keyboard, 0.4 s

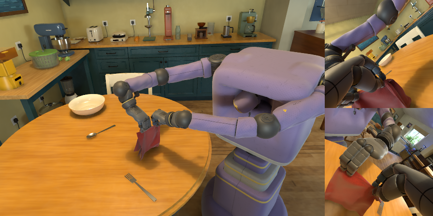R -107 529 752, 0 100 0, 75 0 -66, 0, tips 17 33 106, 26 43 106, 7 43 106. L -48 542 815, -40 85 34, 63 52 -57, 0, tips 16 -33 106, 26 -44 107, 7 -44 107. Camera 699, -2 49 87, 100 4 0

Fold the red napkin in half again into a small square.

R> d32 f29 s33 L> d32 f26 s34 k2 l2
